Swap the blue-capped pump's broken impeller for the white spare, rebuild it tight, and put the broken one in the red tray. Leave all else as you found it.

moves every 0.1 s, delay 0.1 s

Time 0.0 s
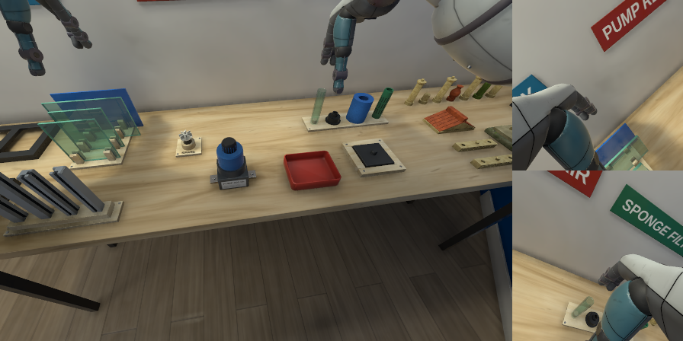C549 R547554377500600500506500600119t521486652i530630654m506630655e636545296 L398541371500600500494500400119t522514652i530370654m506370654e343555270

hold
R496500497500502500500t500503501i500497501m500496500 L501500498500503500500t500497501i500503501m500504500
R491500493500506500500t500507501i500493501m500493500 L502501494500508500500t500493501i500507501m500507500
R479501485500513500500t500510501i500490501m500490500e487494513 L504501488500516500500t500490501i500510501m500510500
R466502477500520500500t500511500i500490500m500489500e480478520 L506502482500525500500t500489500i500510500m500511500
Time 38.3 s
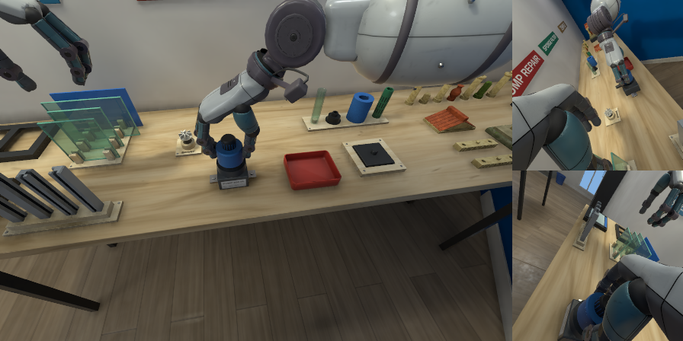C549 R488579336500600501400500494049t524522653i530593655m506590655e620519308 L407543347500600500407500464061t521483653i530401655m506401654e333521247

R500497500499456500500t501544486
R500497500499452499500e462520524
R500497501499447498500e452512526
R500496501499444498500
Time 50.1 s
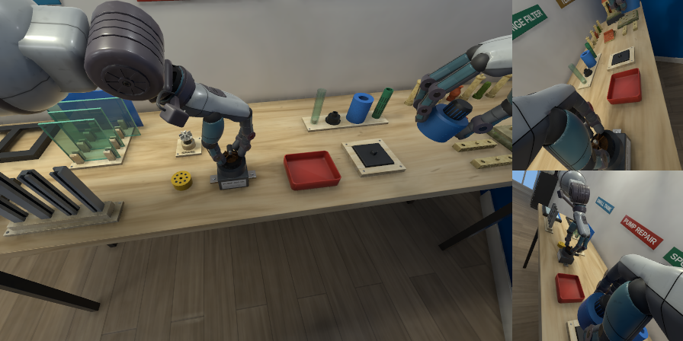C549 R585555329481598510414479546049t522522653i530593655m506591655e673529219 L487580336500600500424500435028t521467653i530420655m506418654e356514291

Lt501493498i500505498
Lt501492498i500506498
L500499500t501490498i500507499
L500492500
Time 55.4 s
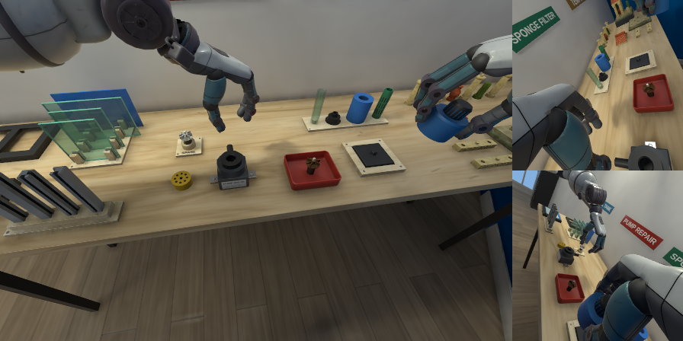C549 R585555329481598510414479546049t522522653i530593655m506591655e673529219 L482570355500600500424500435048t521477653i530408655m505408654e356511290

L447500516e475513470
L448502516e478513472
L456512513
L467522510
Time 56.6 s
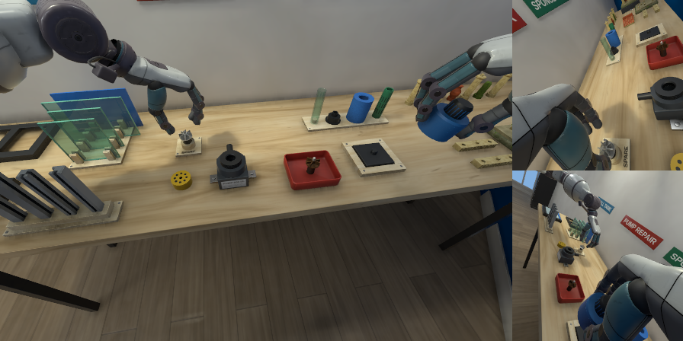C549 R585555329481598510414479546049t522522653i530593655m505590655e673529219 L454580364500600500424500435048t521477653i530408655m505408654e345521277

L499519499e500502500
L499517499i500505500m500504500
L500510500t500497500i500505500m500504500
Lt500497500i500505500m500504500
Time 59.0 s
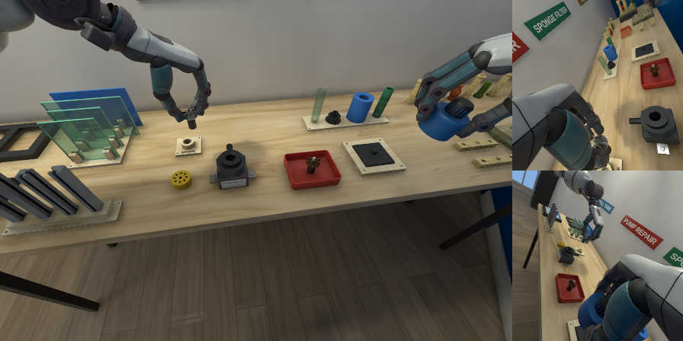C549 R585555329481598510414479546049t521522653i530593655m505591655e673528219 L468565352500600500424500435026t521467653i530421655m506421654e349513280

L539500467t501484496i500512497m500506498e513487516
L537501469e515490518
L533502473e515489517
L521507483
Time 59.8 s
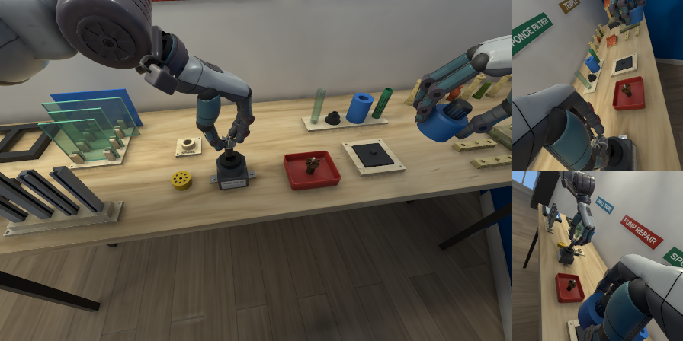C549 R585555329481598510414479546049t521522653i530593655m505591655e673529219 L487570336500600500424500435025t521466653i531421655m506421654e356508289

Li499508497
L500500499t501488497
L500504499500500498500
L500508499500500497500
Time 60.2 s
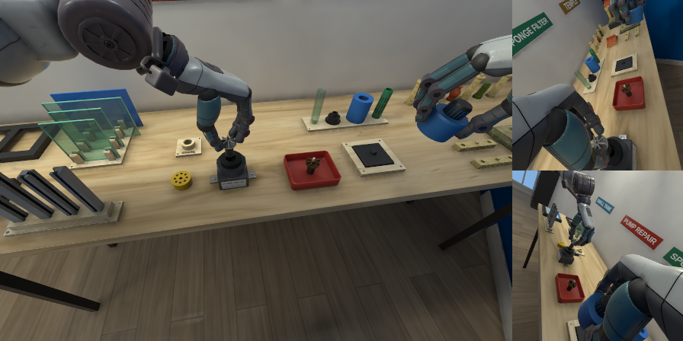C549 R585555329481598510414479546049t521522653i530593655m505591655e673529219 L487570336500600500424500435025t521467653i530421654m505421655e356509289

L499513500
L499516500500500499500
R500500500 L500517500
L500515500
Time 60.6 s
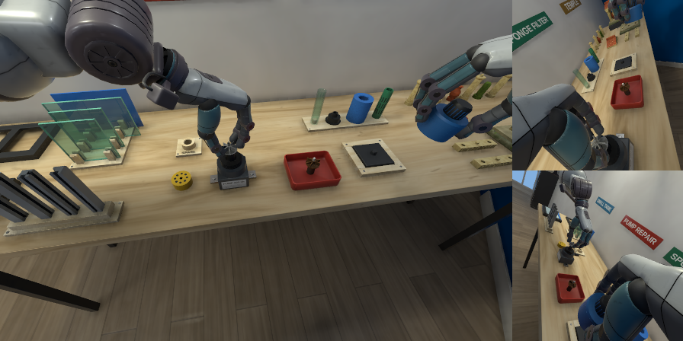C549 R585555329481598510414479546049t521522653i530593655m505591655e673529219 L487575336503600500424502435025t521467653i530421654m505421655e355513289

L500512500
L500508500
L500504500
hold
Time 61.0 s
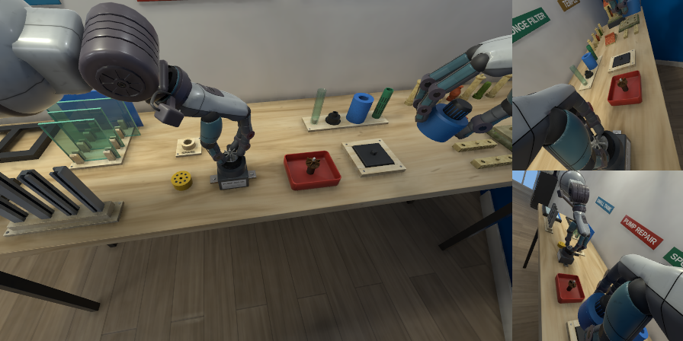C549 R585555329481598510414479546049t521522653i530593655m505591655e673529219 L487580336503600500424502435025t521467653i530421654m505421655e355515290

hold
Lt501494499i500504499m500502499
Lt501500500i500501500m500501500
Lt500501500i500499500m500499500
hold
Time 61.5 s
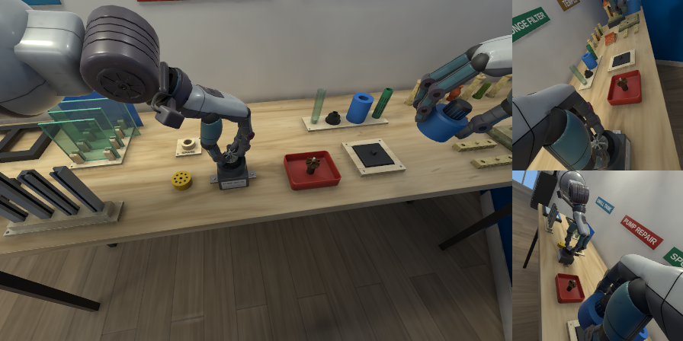C549 R585555329481598510414479546049t521522653i530593655m505591655e673529219 L487580336503600500424502435027t522469654i530420655m505421654e355515290

Lt499500500i500499500m500498500
L500499500t500501500i500499500m500498500
L500493500t500505500i500494500m500494500e499493498
L499485500t500508500i500490500m500490500
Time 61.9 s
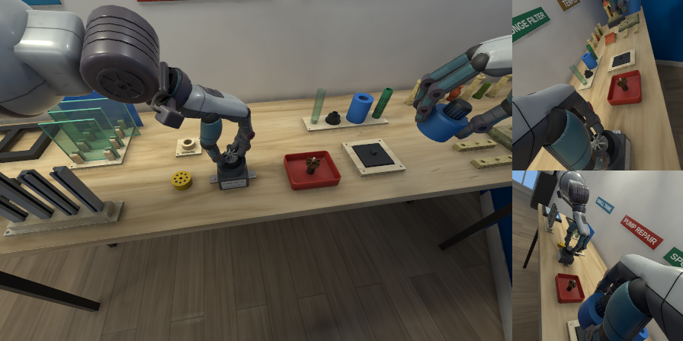C549 R585555329481598510414479546049t521522653i530593655m505591655e673529219 L487580336503600500424502435030t521470654i530419655m505419655e355514289

L493475499t500509500i500489500m500488500
Rt504545486 L483470497t500510500i500489500m500488500
L467479495500500501500i500491500m500491500
L455492494t500504500e471509458
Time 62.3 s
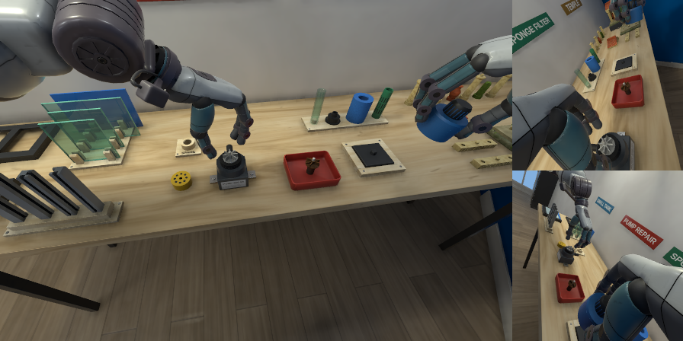C549 R585555329481598510414479546049t521522653i530593655m505591655e673529219 L482569335503600500424502435055t521481654i530405655m505405655e349513282

L449501493500500502500
L451505493
L460517493499500502500
L470530496
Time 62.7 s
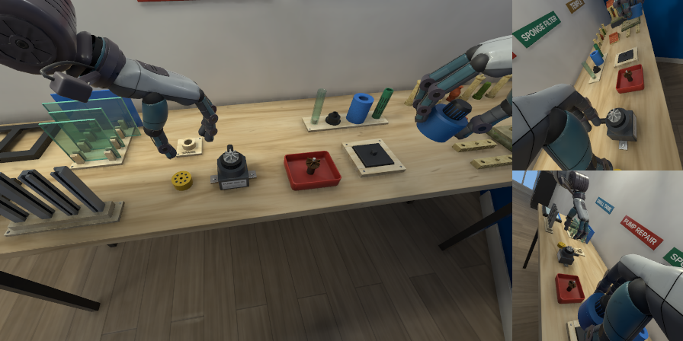C549 R585555329481598510414479546049t521522653i530593655m505591655e673529219 L463570332501600501424502435061t521483654i530401655m505401655e338520263

L484538498
L494540500e498509496
L500532500
L501521500
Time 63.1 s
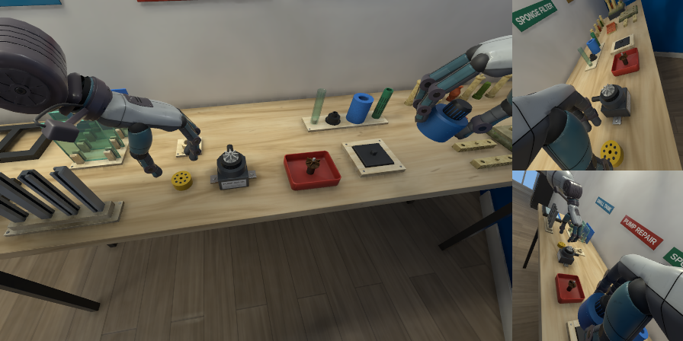C549 R585555329481598510414479546049t521522653i530593655m505591655e673529219 L456585331500600500424500435061t521483654i530401655m505401655e336525259

L500511499
L500504499
hold
hold
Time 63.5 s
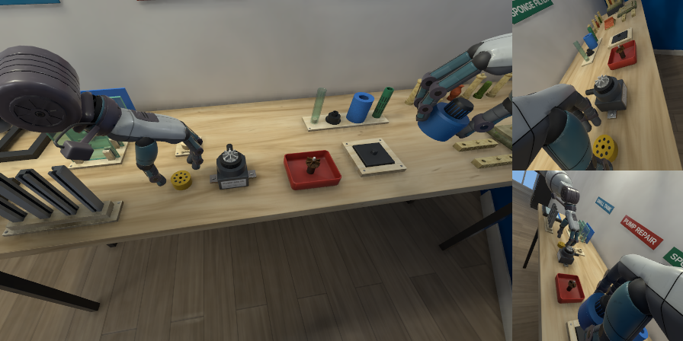C549 R585555329481598510414479546049t521522653i530593655m505591655e673529219 L456589331500600500424500435061t521483654i530401655m505401655e336525260

L500504501t500496500i500502500m501502500
L500508502t500493500i500505500m501505500
L500513501i500505500
L500516501t500495500i500505500m500505500
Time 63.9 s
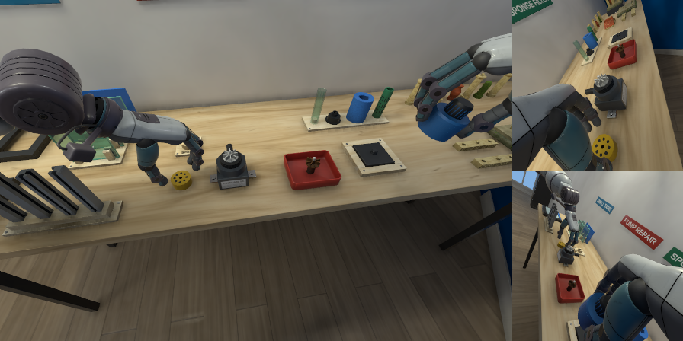C549 R585555329481598510414479546049t521522653i530593655m505591655e673529219 L456591332500600500424500435053t521478654i530404655m506404655e337526260

L500515500t500496500i500505500m500505500
L500511500t500496500i500505500m500505500
Lt500496500i500505500m500505500
L500502500t500495500i500505500m500505500
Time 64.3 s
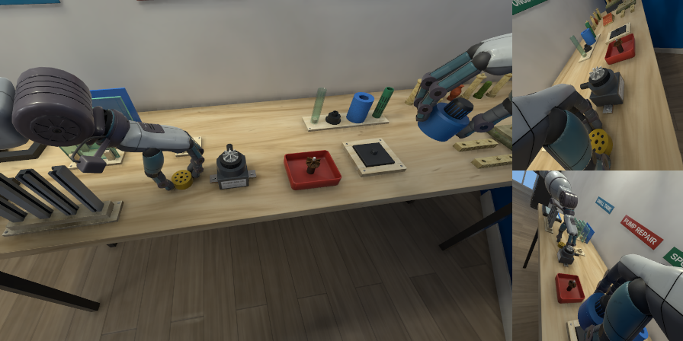C549 R585555329481598510414479546049t521522653i530593655m505591655e673528219 L456597332500600500424500435043t521474654i530410655m506410655e337528261

Lt500500499i500505500m499500500
Lt500496499i500502499m500501499
Lt501489498i500505499m500503499
L500500500t502482497i500508498m500505499
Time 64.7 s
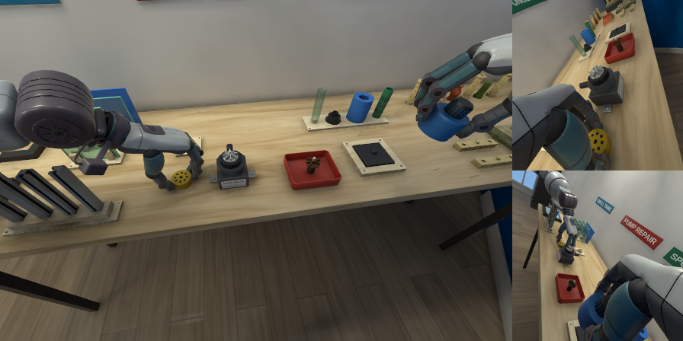C549 R585555329481598510414479546049t521522653i530593655m505591655e673529219 L457597332500600500424500435040t521473653i530413655m506412654e337528261

Li500510498m500505499
Lt501483496i499511497m500506498
L500499500m500507498
L500494500
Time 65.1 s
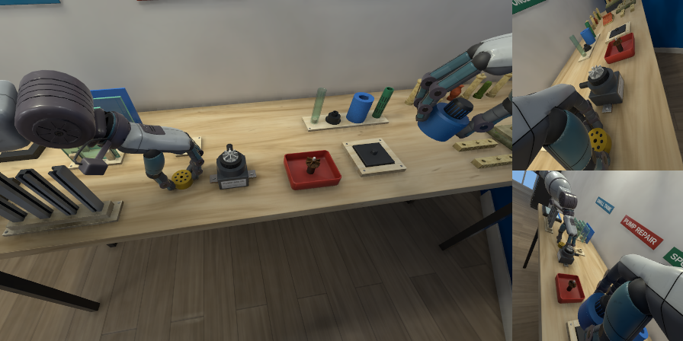C549 R585555329481598510414479546049t521522653i530593655m505591655e673529219 L457597332500600500424500435038t521471653i530413654m505412654e337528261

L500487500i500511498
L500479500
L500474500
L500471500e500491498
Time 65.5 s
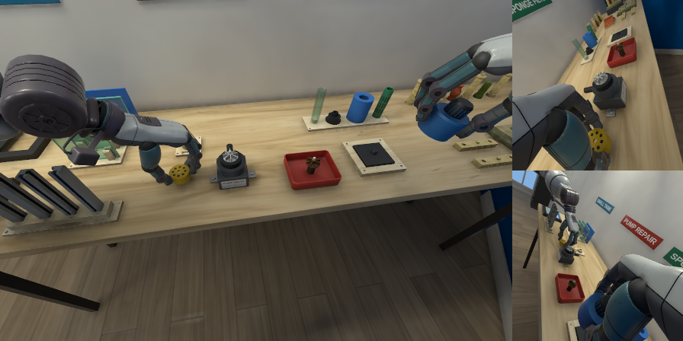C549 R585555329481598510414479546049t521522653i530593655m505591655e673529219 L456589331500600500424500435038t521471653i530413655m505412654e336526260

L501468501e500489499
L503461501e502486502
L508458502e505485508
L523465504e512480523
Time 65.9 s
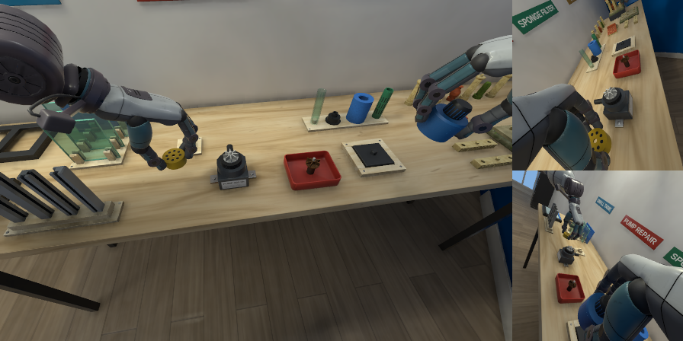C549 R585555329481598510414479546049t521522653i530593655m505591655e673529220 L458574332500600500424500435038t521471653i530413655m505412654e337521261

L538479506e521476538
L548491507e527475546
L549498507
L547501506
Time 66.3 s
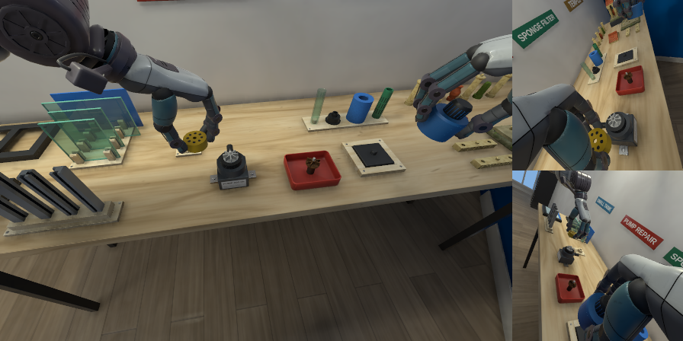C549 R585555329481598510414479546049t521522653i530593655m505591655e673529219 L475568335500600500424499435038t521471653i530413655m505412654e348512278

L541503505
L526507504e519495524
L510511502e507499509
L501508500
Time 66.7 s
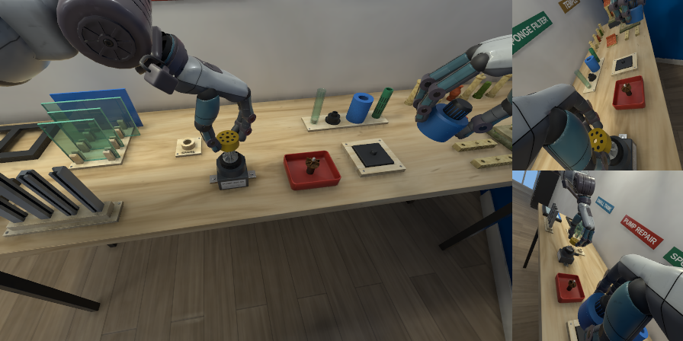C549 R585555329481598510414479546049t521522653i530593655m505591655e673529219 L487571336499600500424499435038t521471653i530413655m505412654e356509290

L499503499
hold
hold
L500505498
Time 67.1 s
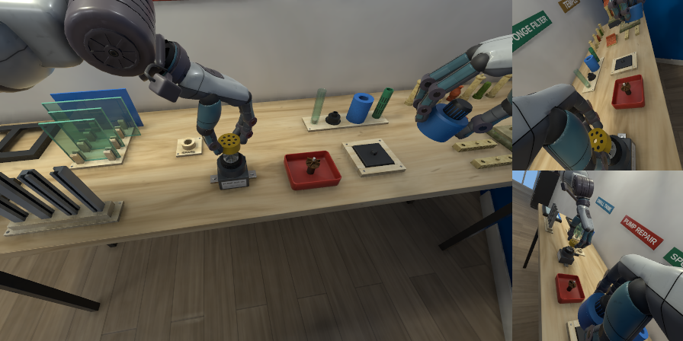C549 R585555329481598510414479546049t521522653i530593655m505591655e673529219 L487572336500600500424500435038t521471653i530413655m505412654e356509290

Rt505545486 L499509497501500499500
L499514498
L499516499
L500514500
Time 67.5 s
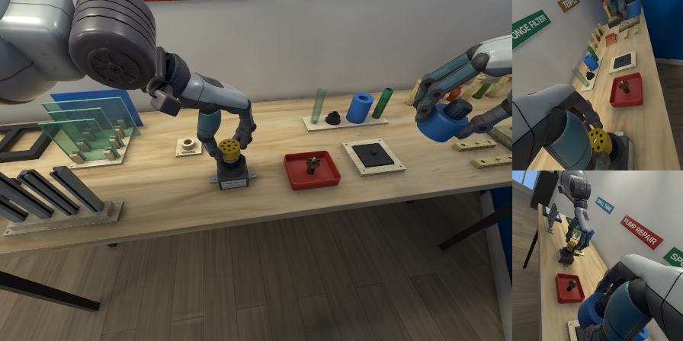C549 R585555329481598510414479546049t522522653i530593655m505590655e673529219 L487577336501600501424501435038t521471653i530413655m505412654e356512290

L500510500
L500505500
hold
hold
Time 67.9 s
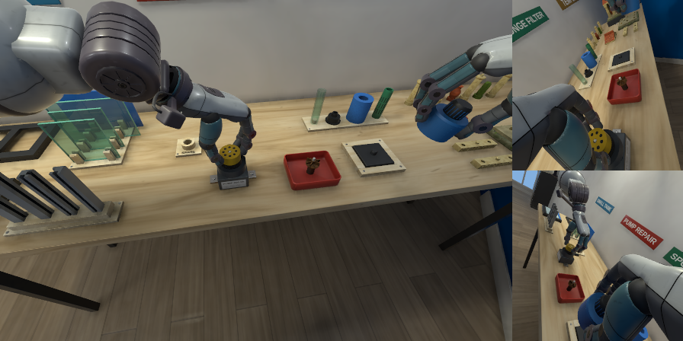C549 R585555329481598510414479546049t522522653i530593655m505590655e673529220 L487579336501600501424501435038t521471653i530413655m505412654e355514290

hold
Lt501488498i500508499m501505499
L500500500t500496500i500503500m500502500
Lt500501500i500499500m500499500
hold
Li500499500m500499500
L500499500t500501500i500499500m500499500
L500493500t500503500i500497500m500497500
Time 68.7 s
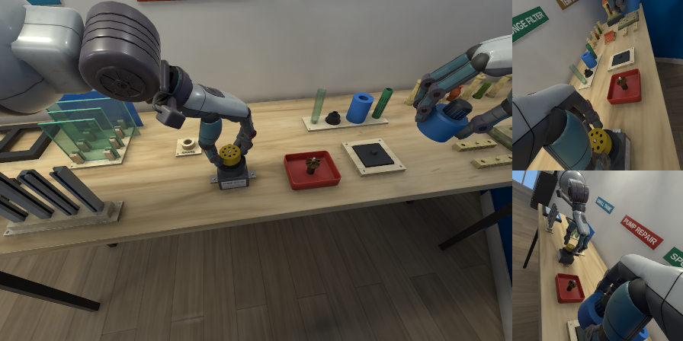C549 R585555329481598510414479546049t522522653i530593655m505590655e673529219 L487579335501600501424501435042t521473653i530411655m505411655e355514290

L500484500t500507500i500492500m500493500e500490497
L500471500t500509500i500490500m500491500e500484495
R499500500500499500500 L497462501500501500500t500508500i500492500m500492500e498484492
R493500500501494500500 L485460503499502500500e490489483
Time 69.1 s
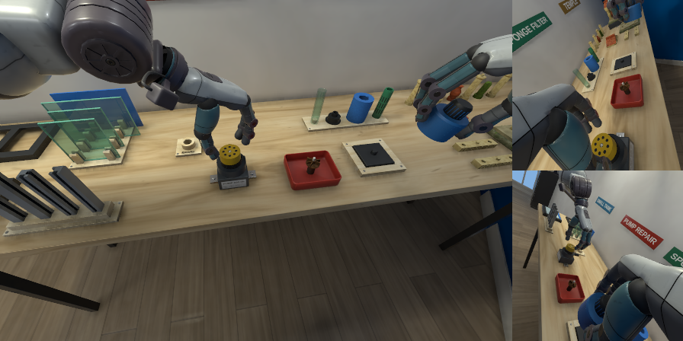C549 R585555329481598510414479546049t522522653i530593655m505590655e673529220 L487568336501600501424501435060t521482653i530402655m505402655e355508288

R484501501501488499500 L471466506499503500500
R469502503501477498500 L456475509500505500500
R456503505502467497500 L445484511500506500500
R448504506503460497500e482478571 L440488512499507500500e474518460
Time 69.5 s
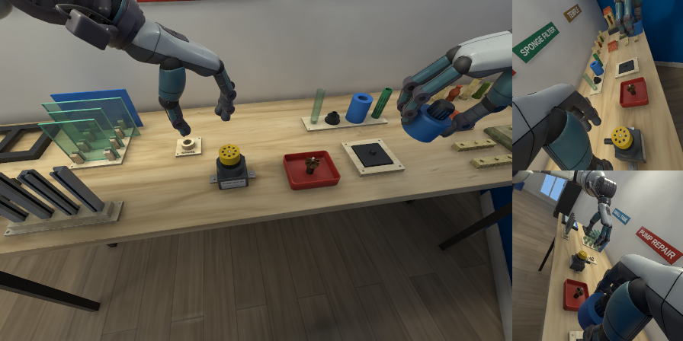C549 R574556330481598507404480517049t522522653i530593655m505590655e670524234 L470557339501600501420502440063t521484653i530400655m505400655e345512275

R446504506503458497500e474477578 L440490512499507501500e478516463
R445503505503457497500e467479581 L442488511500507501500e482514466
R445504504503457496500e459482582 L442488510500507501500
R445504505503457496500t503545485e452487581 L441488511499507501500
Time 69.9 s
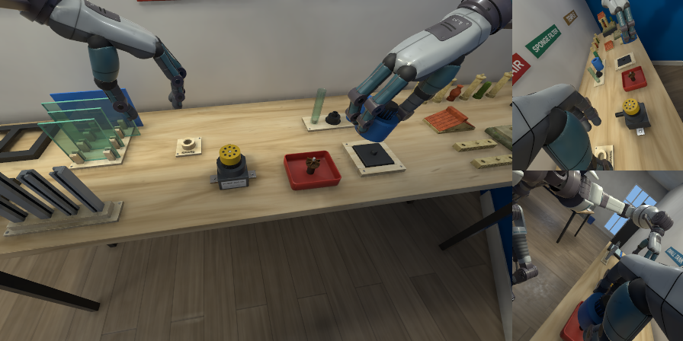C549 R552557332483599501411485457049t522522653i530593655m505590655e657515266 L446552343501600501414501449063t521484653i530400655m505400655e337518259

R444504505503457497500e445489578 L441489512499507501500
R444505505503458497500e439490573 L441489512499507501500
R445504504503458496500e433488567 L443488511500506501500
R445503503504458496500e427490562 L445489510500506501500
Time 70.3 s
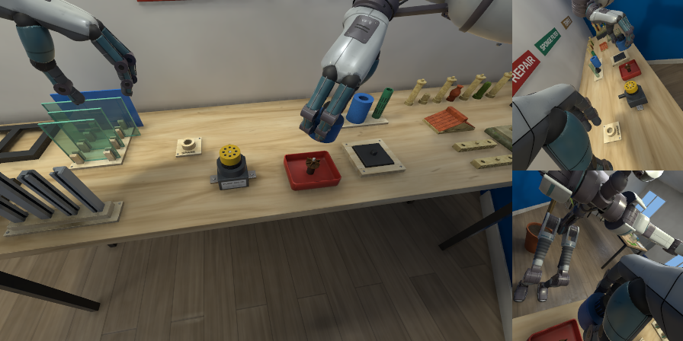C549 R529559333488599497452491413049t522522653i530593655m505591655e633511297 L422547347501600500409501458063t521484653i530400655m505400655e334522251

R445503503504457496500e424492555 L451490509500506501500
R445504504504458496500e420493548 L463493507499504501500e498507499
R445505504504458496500e418494541 L477496505499502501500e500506502
R445504503504458496500e417488532 L490499503
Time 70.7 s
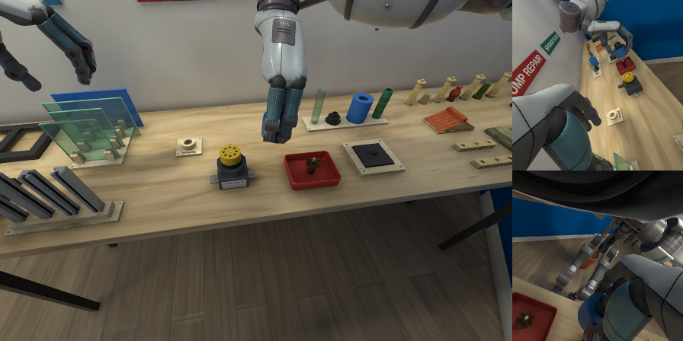C549 R507561335495600496511497401049t522522653i530593655m505591655e600509317 L405544350501600500407501464063t521484653i530400655m505400655e333525249

R447504502504459497500e418468519 L498498501
R457511501504467497500e433465508
R470518501504476498500e453483505
R486522502502487499500e477503505
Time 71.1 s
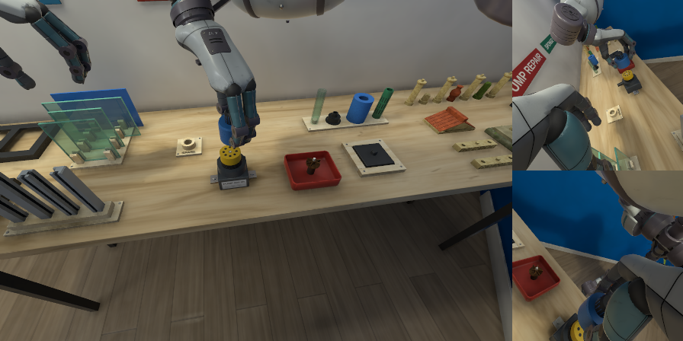C549 R489565336500600499557499418049t522522653i530593655m505591655e573499323 L405544350500600500407500464063t521484653i530400655m505400655e334524250

R497520503e493509504
R502513502501500500500e501504501
Re503502500
hold
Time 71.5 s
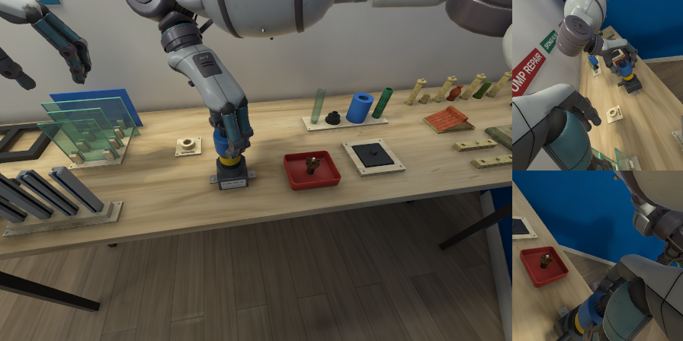C549 R488571336500600500560500420049t522522653i530593655m505591655e570502324 L405544350500600500407500464063t521484653i530400655m505400655e333524249

hold
R499505500
R500511500
R500517499e499507502
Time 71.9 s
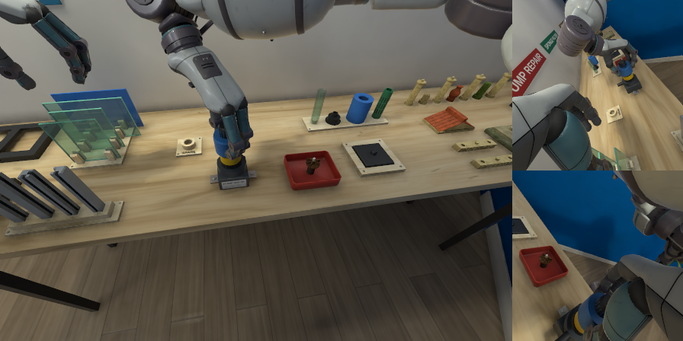C549 R488573336500600500560500420049t522522653i530593655m505591655e570503324 L405544350500600500407500464063t521484653i530400655m505400655e333524249

R500519500e500508502
R500516500e499507502
R500511500500501500500
R500505500500505500500
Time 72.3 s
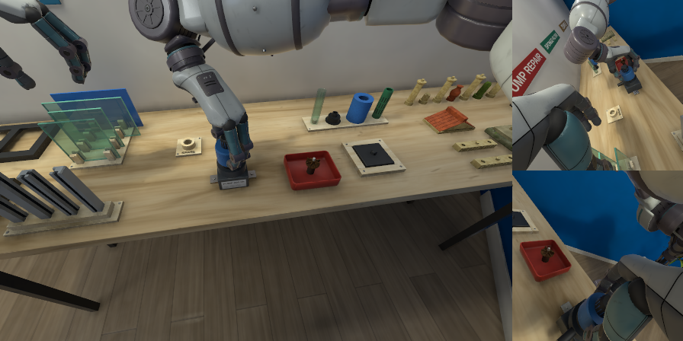C549 R488580336501600500559500420049t522522653i530593655m505590655e570506325 L405544350500600500407500464063t521484653i530400655m505400655e333524249

R500502500500510501500
R499501500500519501500e510502499
R499501500500527500500
R500501500500539500500e525499495
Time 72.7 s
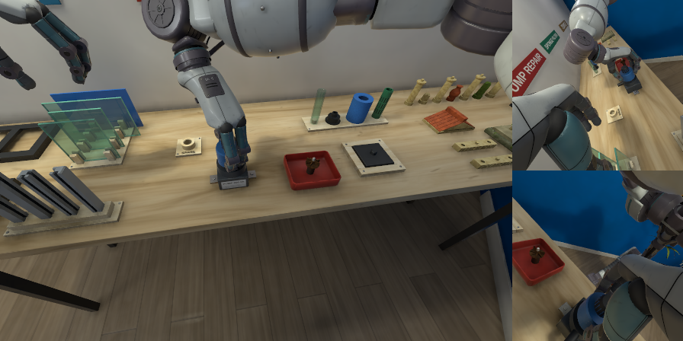C549 R488580336501600500538500407049t522522653i530593655m505590655e574507325 L405544350500600500407500464063t521484653i530400655m505400655e333524249

R500501500501549501500
R500501500501555501500e546496487
R500501500500556501500e550494483
R500501500500556501500e550488479
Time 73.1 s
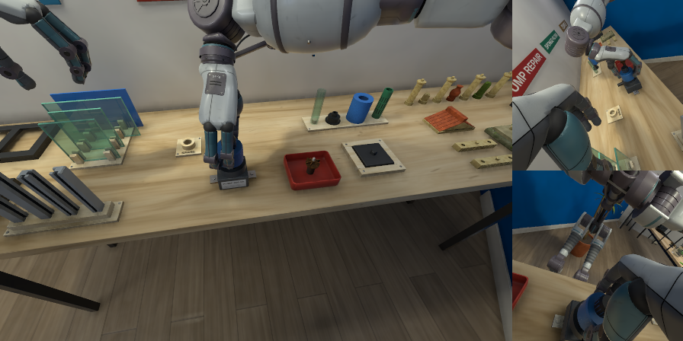C549 R487580336501600500466501406049t522522653i530593655m505590654e590505320 L405544350500600500407500464063t521484653i530400655m505400655e333524249

R500501500500556501500e550484475
R500501500501557501500e545475471
R500501500501555501500e535464469
R500501500501548501500
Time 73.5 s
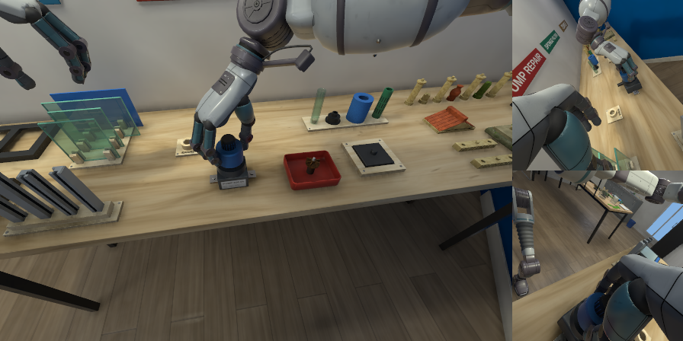C549 R487580336501600499409501459049t522522653i530593655m505590654e607495309 L405544350500600500407500464063t521484653i530400655m505400655e333524249

R500501500501542501500e505448472
R500501500501537500500
R499501500501528500500
R500501500501519500500e484463484
